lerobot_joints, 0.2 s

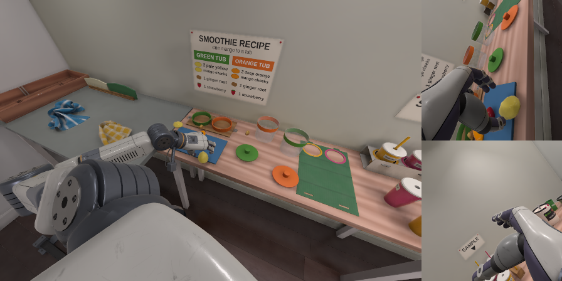R joints -10 26 44 131 -103 41 -134, 459 -389 355, 71 70 -2, 66 -66 36, 96, tips 15 -12 123, 21 106 124, 4 106 125, -13 107 122, -28 104 102. L joints -50 49 38 129 62 -39 -31, 382 425 69, 35 20 -91, -81 55 -19, 57, tips 15 -11 124, 24 -83 125, 6 -83 125, -10 -40 66, -21 -39 60. Torso joints 664. Base. Head 48 45. Camera 104 60 598, 47 53 -71, 75 -67 0
{"right_j1.pos": -9.7, "right_j2.pos": 26.4, "right_j3.pos": 44.3, "right_j4.pos": 131.3, "right_j5.pos": -102.7, "right_j6.pos": 40.5, "right_j7.pos": -134.1, "right_grip.pos": 100, "right_thumb_x.pos": 14.9, "right_thumb_y.pos": -12.0, "right_thumb_z.pos": 123.1, "right_index_x.pos": 21.1, "right_index_y.pos": 105.6, "right_index_z.pos": 124.2, "right_middle_x.pos": 3.9, "right_middle_y.pos": 106.3, "right_middle_z.pos": 125.3, "right_ring_x.pos": -12.6, "right_ring_y.pos": 106.7, "right_ring_z.pos": 121.6, "right_little_x.pos": -28.1, "right_little_y.pos": 104.4, "right_little_z.pos": 102.2, "left_j1.pos": -50.1, "left_j2.pos": 49.4, "left_j3.pos": 37.7, "left_j4.pos": 128.8, "left_j5.pos": 62.2, "left_j6.pos": -39.4, "left_j7.pos": -31.5, "left_grip.pos": 59, "left_thumb_x.pos": 15.0, "left_thumb_y.pos": -10.9, "left_thumb_z.pos": 124.4, "left_index_x.pos": 23.8, "left_index_y.pos": -82.6, "left_index_z.pos": 125.3, "left_middle_x.pos": 5.8, "left_middle_y.pos": -83.4, "left_middle_z.pos": 125.4, "left_ring_x.pos": -10.4, "left_ring_y.pos": -40.0, "left_ring_z.pos": 66.0, "left_little_x.pos": -21.5, "left_little_y.pos": -39.0, "left_little_z.pos": 59.6, "t1.pos": 664.4, "forward.pos": 0.0, "left.pos": 0.0, "turn_left.pos": 0.0, "pan.pos": 48.2, "tilt.pos": 45.1}

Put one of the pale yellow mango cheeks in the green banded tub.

{"right_j1.pos": -9.7, "right_j2.pos": 26.4, "right_j3.pos": 44.4, "right_j4.pos": 131.3, "right_j5.pos": -102.7, "right_j6.pos": 40.5, "right_j7.pos": -134.1, "right_grip.pos": 100, "right_thumb_x.pos": 14.9, "right_thumb_y.pos": -12.0, "right_thumb_z.pos": 123.1, "right_index_x.pos": 21.1, "right_index_y.pos": 105.6, "right_index_z.pos": 124.3, "right_middle_x.pos": 3.9, "right_middle_y.pos": 106.3, "right_middle_z.pos": 125.3, "right_ring_x.pos": -12.6, "right_ring_y.pos": 106.7, "right_ring_z.pos": 121.6, "right_little_x.pos": -28.1, "right_little_y.pos": 104.3, "right_little_z.pos": 102.2, "left_j1.pos": -51.0, "left_j2.pos": 50.2, "left_j3.pos": 36.9, "left_j4.pos": 130.0, "left_j5.pos": 57.3, "left_j6.pos": -39.8, "left_j7.pos": -33.8, "left_grip.pos": 60, "left_thumb_x.pos": 15.2, "left_thumb_y.pos": -11.4, "left_thumb_z.pos": 124.4, "left_index_x.pos": 23.8, "left_index_y.pos": -82.1, "left_index_z.pos": 125.7, "left_middle_x.pos": 5.8, "left_middle_y.pos": -82.6, "left_middle_z.pos": 125.3, "left_ring_x.pos": -10.5, "left_ring_y.pos": -40.0, "left_ring_z.pos": 66.2, "left_little_x.pos": -21.1, "left_little_y.pos": -39.0, "left_little_z.pos": 59.5, "t1.pos": 664.4, "forward.pos": -0.1, "left.pos": 0.1, "turn_left.pos": 0.0, "pan.pos": 48.1, "tilt.pos": 45.1}
